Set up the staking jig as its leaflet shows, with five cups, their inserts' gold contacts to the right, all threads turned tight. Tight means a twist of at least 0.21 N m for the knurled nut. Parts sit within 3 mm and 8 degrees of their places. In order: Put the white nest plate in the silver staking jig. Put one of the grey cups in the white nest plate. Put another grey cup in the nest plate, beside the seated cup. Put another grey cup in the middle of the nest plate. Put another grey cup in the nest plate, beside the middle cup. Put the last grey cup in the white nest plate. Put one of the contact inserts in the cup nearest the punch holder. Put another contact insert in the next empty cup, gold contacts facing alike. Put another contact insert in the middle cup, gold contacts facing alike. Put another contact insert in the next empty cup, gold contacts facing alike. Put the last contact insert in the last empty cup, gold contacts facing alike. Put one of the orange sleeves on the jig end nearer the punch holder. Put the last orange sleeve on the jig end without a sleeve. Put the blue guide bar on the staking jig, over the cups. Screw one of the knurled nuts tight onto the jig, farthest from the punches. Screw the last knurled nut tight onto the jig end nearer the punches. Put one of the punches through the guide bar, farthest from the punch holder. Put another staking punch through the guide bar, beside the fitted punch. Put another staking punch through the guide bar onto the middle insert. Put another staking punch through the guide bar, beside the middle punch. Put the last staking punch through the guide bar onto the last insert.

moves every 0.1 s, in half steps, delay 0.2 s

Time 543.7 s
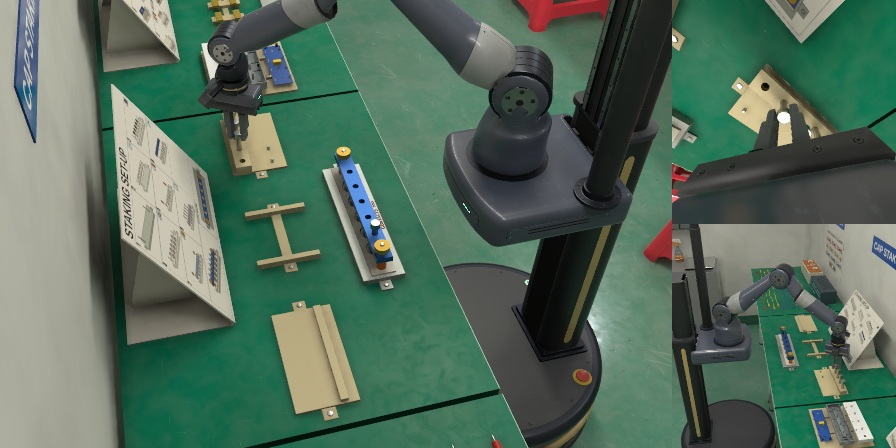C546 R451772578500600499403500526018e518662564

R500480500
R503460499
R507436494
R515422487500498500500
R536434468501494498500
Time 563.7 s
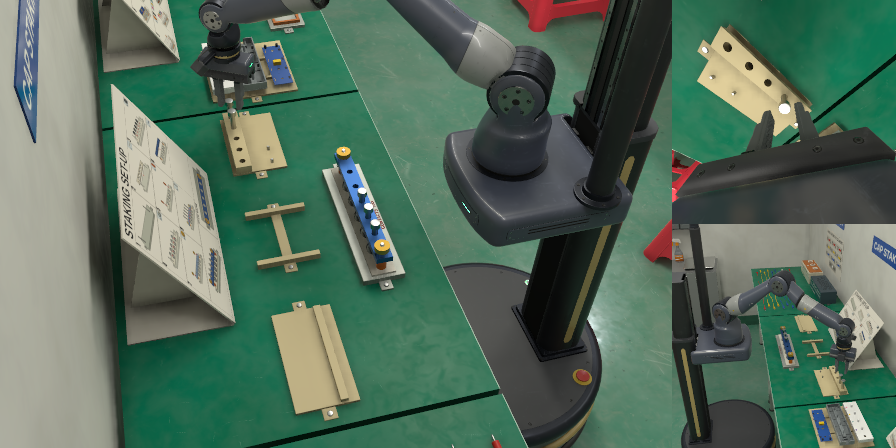C546 R445766596500600500403500525032e517667574

R502520501
R500510500
hold
hold
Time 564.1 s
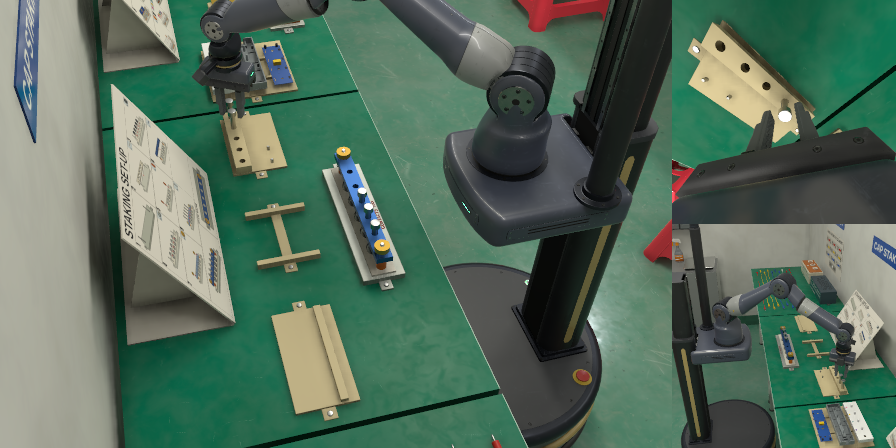C546 R446772597500600500403500525032e515670574

R503498499499502502468
hold
R502498501500500500500
hold
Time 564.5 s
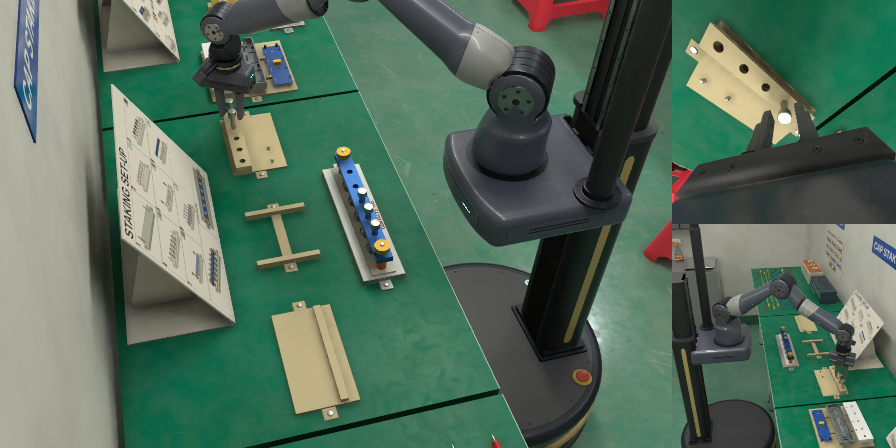C546 R445772596500600500403500526027e516669574

hold
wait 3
R503482499
R503462499
R506438496
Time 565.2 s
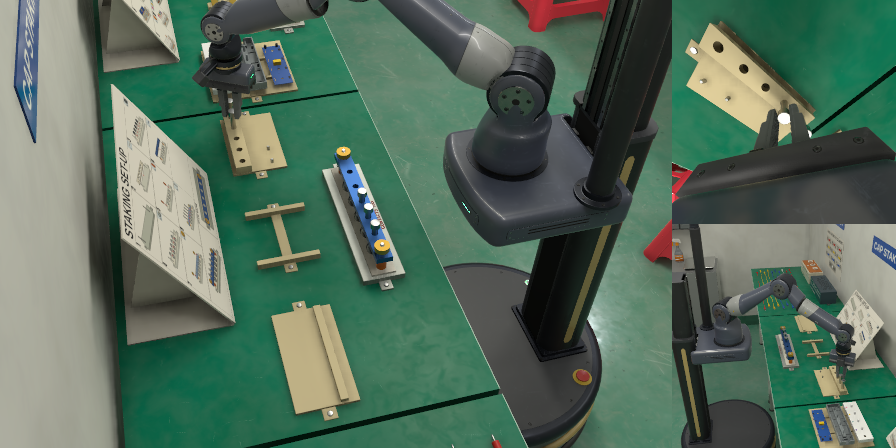C546 R445771596500600500403500526018e516669574

R517424488
R536434468500494500500
R558458450500490500500
R573478437500486500500
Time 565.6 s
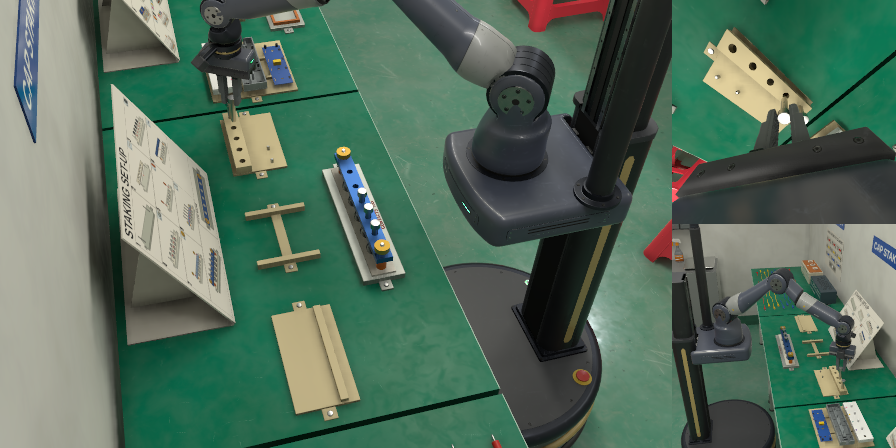C546 R448758595500600500403500525018e522659571

R580490431500484500500
R579496428500482500500
R578498430501480498500
R582500427499478497500
